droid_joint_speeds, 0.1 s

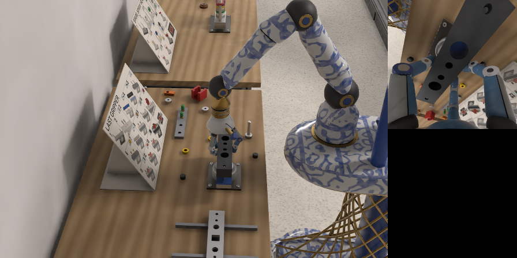R joints -12 24 3 114 -3 43 16, 454 99 979, -2 -1 -100, 100 1 -2, 45, tips 0 -44 147, 18 16 143, -18 15 143. Torso joints 595. Base. Camera 423 1545 2142, 7 -80 -60, -100 -7 -2

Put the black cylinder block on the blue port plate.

[0.00, 0.04, 0.00, 0.02, 0.00, -0.06, 0.01, 0.79, 0.000, 0.000, 0.000, 0.000, 0.000, 0.000, 0.000, 0.000, 0.000, 0.000, 0.000, 0.000, 0.00]
